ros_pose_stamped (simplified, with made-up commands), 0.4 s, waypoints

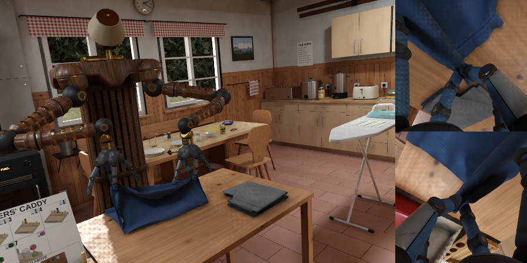R 478 -211 1003, 7 0 -100, 100 -1 7, 0, tips 0 -11 182, 116 0 177, -1 8 183, -116 0 177. L 521 202 941, 9 0 -100, -100 -5 -8, 0, tips 0 9 180, 123 0 175, -1 -9 182, -116 0 177. Base. Camera 1796 -564 1481, -82 53 -20, 56 82 -10
right_pose: {position: {x: 0.4780, y: -0.2110, z: 1.0027}, orientation: {x: 0.711, y: 0.702, z: 0.024, w: 0.026}}
right_gripper: {position: 0.0000}
right_thumb: {thumb_x: 0.0000, thumb_y: -0.0111, thumb_z: 0.1819}
right_index: {index_x: 0.1157, index_y: 0.0001, index_z: 0.1766}
right_middle: {middle_x: -0.0011, middle_y: 0.0076, middle_z: 0.1827}
right_ring: {ring_x: -0.1157, ring_y: 0.0001, ring_z: 0.1766}
left_pose: {position: {x: 0.5210, y: 0.2020, z: 0.9412}, orientation: {x: -0.723, y: 0.689, z: -0.031, w: 0.029}}
left_gripper: {position: 0.0000}
left_thumb: {thumb_x: 0.0000, thumb_y: 0.0094, thumb_z: 0.1796}
left_index: {index_x: 0.1226, index_y: 0.0000, index_z: 0.1750}
left_middle: {middle_x: -0.0011, middle_y: -0.0089, middle_z: 0.1819}
left_ring: {ring_x: -0.1156, ring_y: -0.0001, ring_z: 0.1768}
base: {forward: 0.0000, left: 0.0000, turn_left: 0.000}

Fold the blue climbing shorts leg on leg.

right_pose: {position: {x: 0.4369, y: -0.2132, z: 0.9663}, orientation: {x: 0.678, y: 0.734, z: 0.024, w: 0.030}}
right_thumb: {thumb_x: 0.0000, thumb_y: 0.0277, thumb_z: 0.1526}
right_index: {index_x: 0.1153, index_y: 0.0001, index_z: 0.1768}
right_middle: {middle_x: 0.0000, middle_y: -0.0478, middle_z: 0.1376}
right_ring: {ring_x: -0.1153, ring_y: 0.0001, ring_z: 0.1768}
left_pose: {position: {x: 0.4964, y: 0.2012, z: 0.9237}, orientation: {x: -0.675, y: 0.735, z: -0.045, w: 0.050}}
left_thumb: {thumb_x: 0.0000, thumb_y: -0.0252, thumb_z: 0.1536}
left_index: {index_x: 0.1295, index_y: 0.0000, index_z: 0.1702}
left_middle: {middle_x: -0.0003, middle_y: 0.0409, middle_z: 0.1373}
left_ring: {ring_x: -0.1155, ring_y: -0.0001, ring_z: 0.1769}
